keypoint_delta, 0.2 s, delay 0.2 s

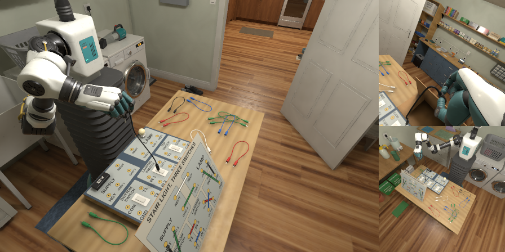R -180 398 482, 36 92 17, 93 -36 -5, 2, tips 17 34 106, 18 58 108, 7 45 62, -11 43 55, -22 42 50. Base. Camera 830, 2 67 74, 100 -3 0

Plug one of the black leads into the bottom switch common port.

R486514497494475570486480569t503520488i504482488m500500501r500500500l501500500 B500500500
